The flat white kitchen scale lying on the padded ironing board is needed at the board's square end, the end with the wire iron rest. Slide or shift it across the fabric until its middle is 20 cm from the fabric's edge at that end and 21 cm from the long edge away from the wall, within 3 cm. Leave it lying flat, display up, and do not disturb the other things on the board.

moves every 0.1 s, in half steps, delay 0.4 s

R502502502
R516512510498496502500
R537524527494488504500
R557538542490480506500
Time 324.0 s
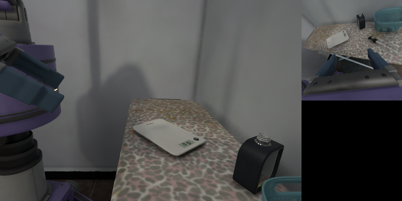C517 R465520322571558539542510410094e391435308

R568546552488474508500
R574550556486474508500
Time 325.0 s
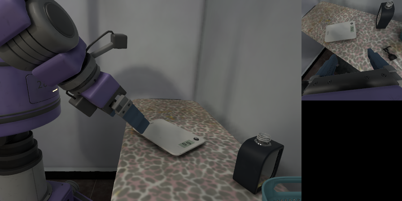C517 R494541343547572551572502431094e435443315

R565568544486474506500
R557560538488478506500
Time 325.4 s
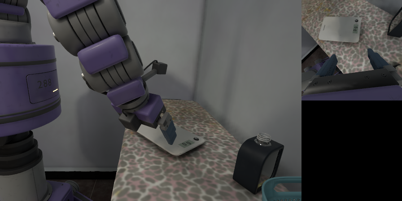C517 R508554353532579552585500447094e460451326

R512512504
R504502498498500500500
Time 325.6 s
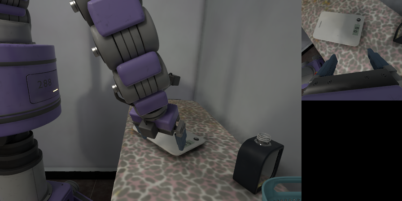C517 R515562358525583551590500456094e472457334

R502500500
hold
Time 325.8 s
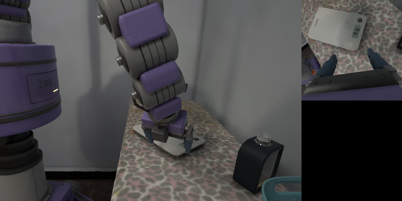C517 R518566361521584550592501461094e479461339

hold
hold
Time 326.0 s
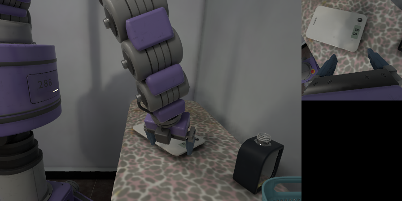C517 R519566361520585549592500461094e481462340

hold
R504504500
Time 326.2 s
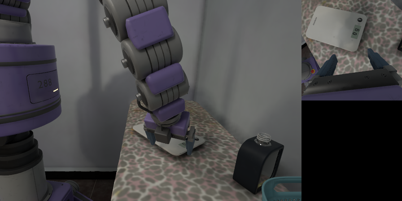C517 R519566361520585549592500461094e481462340

hold
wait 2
R500514506492500504500
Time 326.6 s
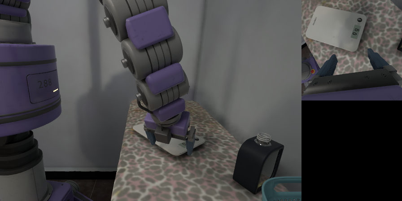C517 R519566361520585549592500461094e481462341

R500528510484500506500
R500534514480500507500
R500534514478500509500
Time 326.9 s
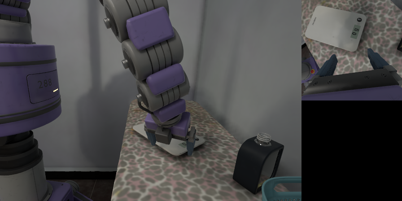C517 R520566361520585549592500461094e481462341

R500530516480500509500
R500524516484500508500
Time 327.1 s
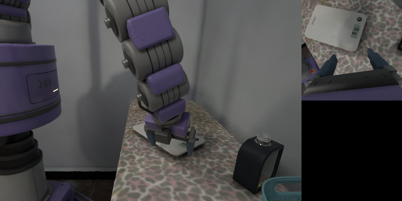C517 R519568361520586547592500461094e481462342

R501518522488502504500
R501514528494500502500
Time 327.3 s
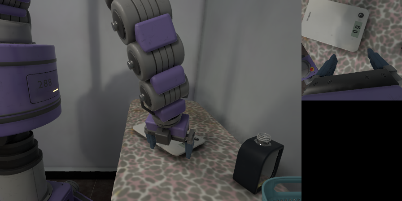C517 R519571362517590540592500461094e484463346

R505508530
R507502532
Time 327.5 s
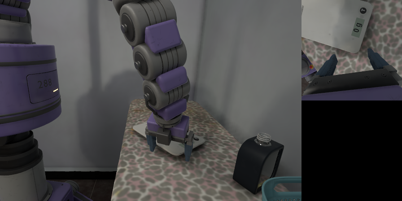C517 R519574364514593533592500461094e487463351

R507500538
R507502550
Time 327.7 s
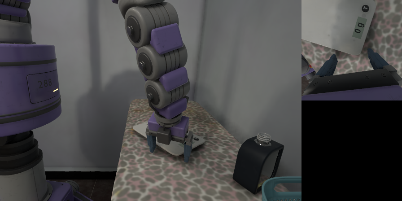C517 R519576366512595529592500461094e488463354

R508502564
R510504578
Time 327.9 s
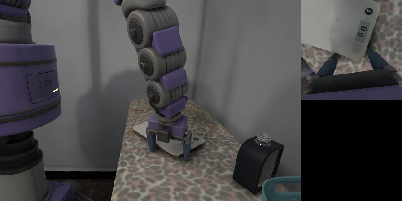C517 R519577369512595528592500461094e489464357

R511506586
R511504586
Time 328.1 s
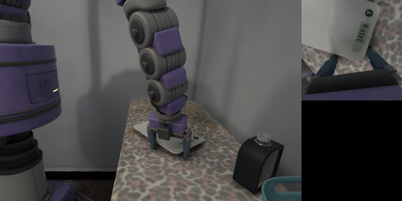C517 R520577373512595528592500461094e490463360

R511502586502502498500
R509504586
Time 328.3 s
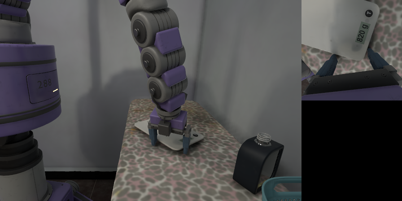C517 R520577378512595528592499461094e491463365

R509504586504500500500
R511504586
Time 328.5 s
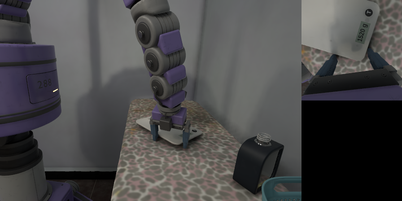C517 R522577387512595528592500462094e493463372

R514502584
R512502584
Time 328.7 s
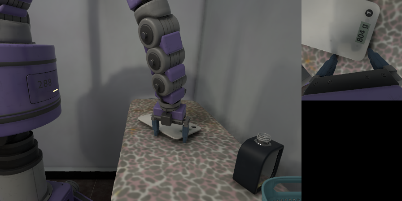C517 R523577396513595528592499461094e495462379

R512504584
R511504586502500500500
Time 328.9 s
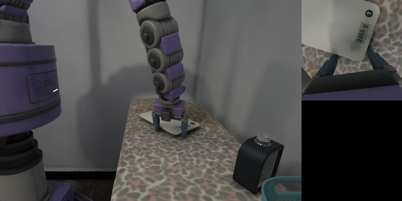C517 R524577405513595529592499461094e496463386

R512502582
R512502578502500498500
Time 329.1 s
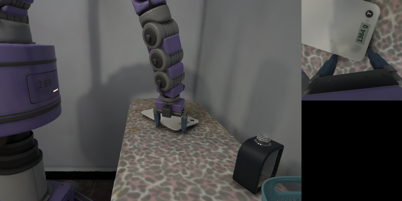C517 R525577413512595529592500461094e497463393

R512502570
R510502556502500500500
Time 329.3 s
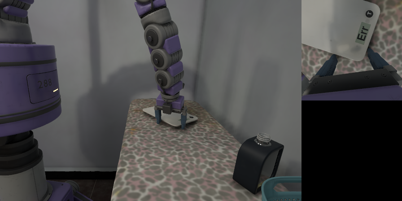C517 R526577420513595529592500461094e497463400

R509500544
R502504500500500500500
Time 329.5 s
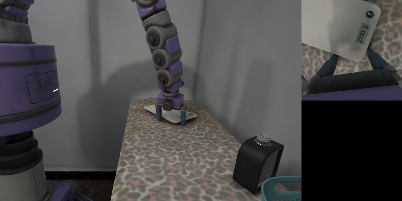C517 R527577431513595529592500461094e497463408

R502504500
hold
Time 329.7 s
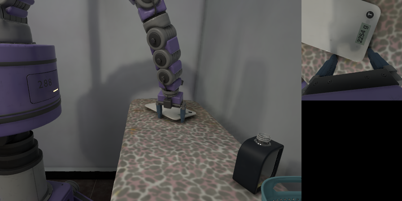C517 R528577438513595530592500461094e497464414

hold
hold
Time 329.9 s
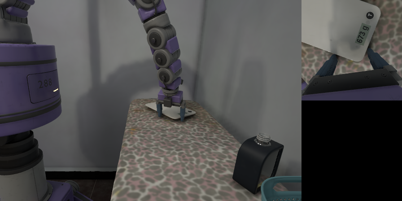C517 R528577439513595530592499461094e497464415

R502502504498500504500
R502504508496500506500
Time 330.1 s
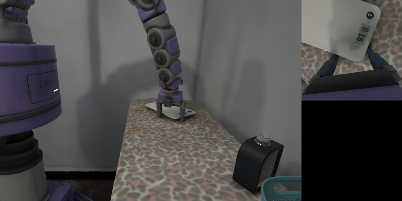C517 R528577439513595529592499461094e497464415

R504504516494500506500
R505502522494500504500
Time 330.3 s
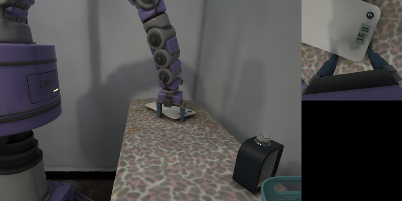C517 R528577439513595529592499461094e497464415

R507502526494498502500
R505500520496500502500
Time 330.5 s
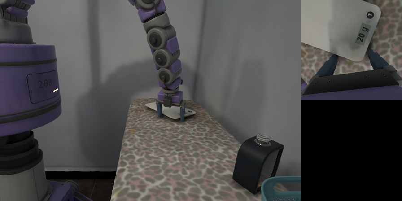C517 R528577440512595528592500461094e497464416

R502500512498500502500
R502502504
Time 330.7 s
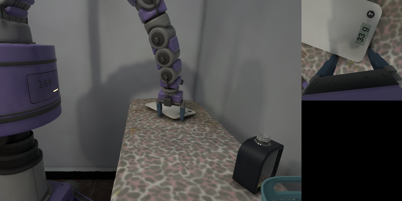C517 R528577441510596526592501461094e497464418

hold
hold
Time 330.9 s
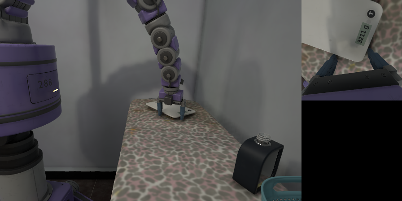C517 R528577444510597523592500461094e497464422

R497484482504500498500
R491464468508500496500
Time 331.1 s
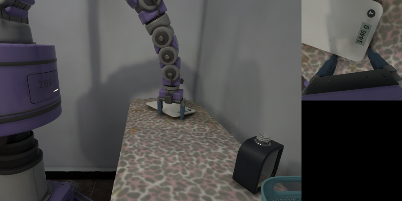C517 R528577445509597522592500461094e497464423

R489444464516502492500
R493432470522502487500
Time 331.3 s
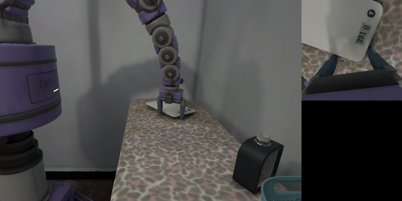C517 R528577445509597522592500461094e497464423

R495426476524500485500
R496422484526500485500
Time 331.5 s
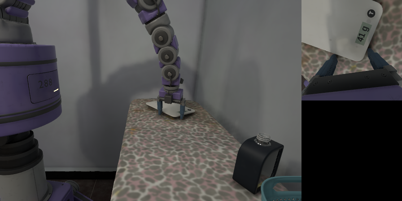C517 R528576444510597523592500462094e497463422

R498434490522500487500
R500452494516500490500
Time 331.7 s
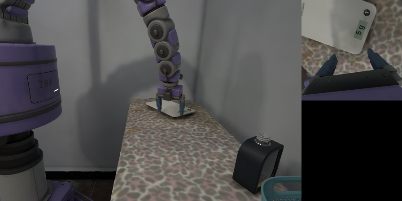C517 R527570441513595528592499461094e496457416

R500476498510500496500
Re502486504
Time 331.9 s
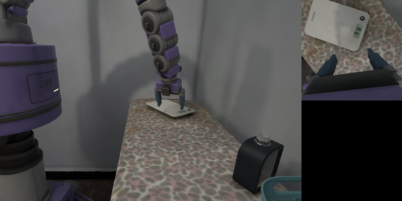C517 R526561438519591537592497460094e493450406

Re509486518
hold
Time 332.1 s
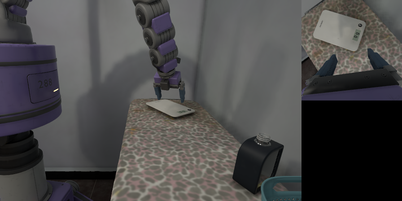C517 R526553437524586545591495460094e488446396

hold
hold
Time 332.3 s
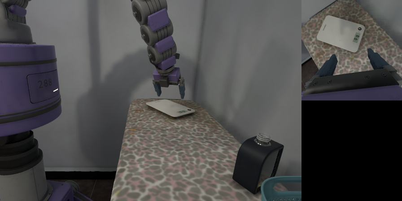C517 R525550437526584548591495460094e487445393

hold
hold
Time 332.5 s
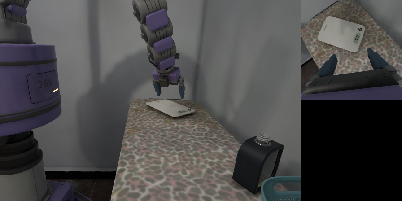C517 R525550437526584548591495460094e488444395

R504502496
R504502494
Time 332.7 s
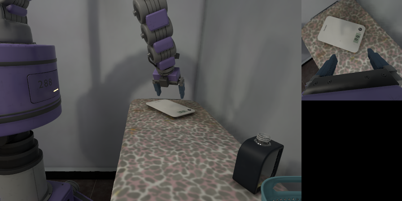C517 R525550437526584548591495460094e488444396

hold
R502500496
